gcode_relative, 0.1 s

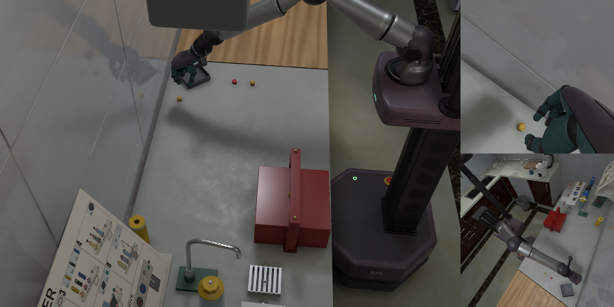R 797 -41 105, 0 0 -100, 100 0 0, 12, tips 15 27 124, 15 66 125, 6 44 75, -10 40 66, -22 39 60. Base. Camera 478 1331 1363, 7 -64 -76, -99 -11 0

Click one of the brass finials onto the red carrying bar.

G91 G1 X2.6 Y-1.7 Z-9.5
